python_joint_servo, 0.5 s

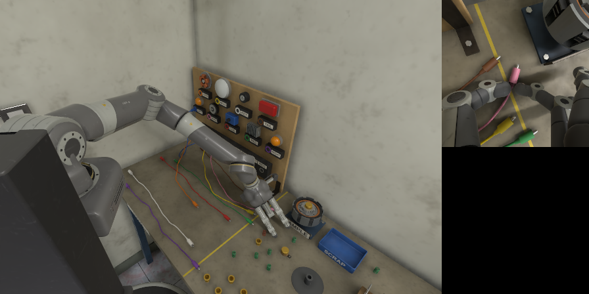R joints 15 98 -61 99 -45 -49 -133, 279 -570 9, 0 -43 -90, -97 -23 12, 5, tips 0 -20 157, 30 107 170, 0 9 159, -30 112 167. Torso joints 934. Base. Camera -367 -329 798, 82 -6 -58, -7 -100 0
arm.servo_j([0.259, 1.715, -1.063, 1.735, -0.777, -0.852, -2.330])
arm.gripper.move(0.005)
arm.move_thumb(0.000, -0.020, 0.157)
arm.move_index(0.030, 0.107, 0.170)
arm.move_middle(0.000, 0.009, 0.159)
arm.move_ring(-0.030, 0.112, 0.167)
torso.move(0.934)
base.move(0.000, 0.000, 0.000)

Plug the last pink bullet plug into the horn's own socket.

arm.servo_j([0.194, 1.693, -1.042, 1.723, -0.834, -0.803, -2.256])
arm.gripper.move(0.006)
arm.move_thumb(0.000, -0.015, 0.158)
arm.move_index(0.030, 0.122, 0.159)
arm.move_middle(0.000, 0.013, 0.160)
arm.move_ring(-0.030, 0.123, 0.158)
